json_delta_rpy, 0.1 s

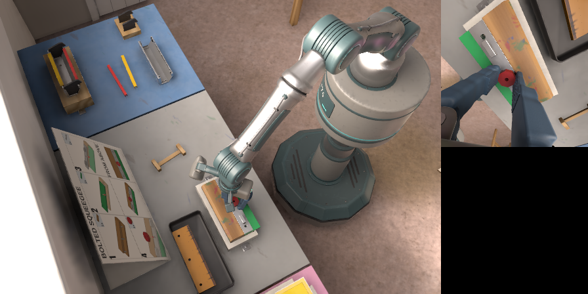R 570 379 912, 0 1 -100, 89 -45 0, 28. Base. Camera 665 822 2111, -7 -46 -88, -99 12 1

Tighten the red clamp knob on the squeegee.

{"arm": {"rotation": {"roll": 0.0, "pitch": -0.1, "yaw": -1.2}, "grip": 0.00}}
